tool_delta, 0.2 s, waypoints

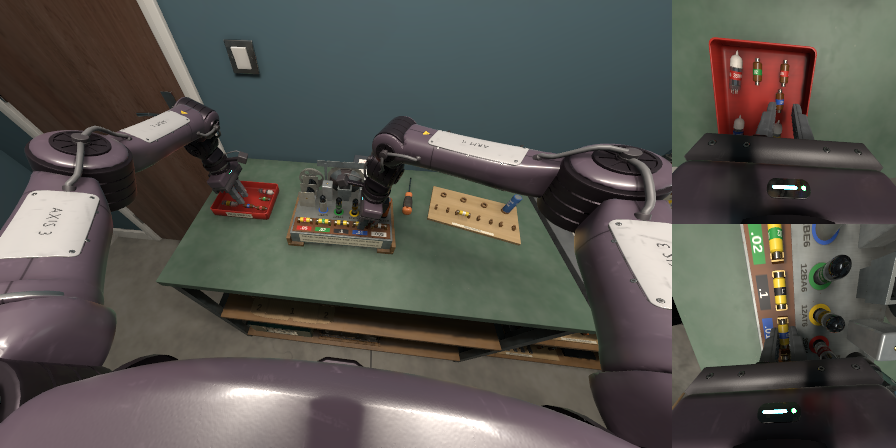R 77 529 403, -16 99 2, 9 0 100, 13. L -314 549 526, 21 98 -2, -11 0 -99, 22. Base. Camera 612, 0 80 60, 100 0 0

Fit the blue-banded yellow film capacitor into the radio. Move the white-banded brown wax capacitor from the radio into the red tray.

R494499514501497500487 L507501473499500500500 B500500500
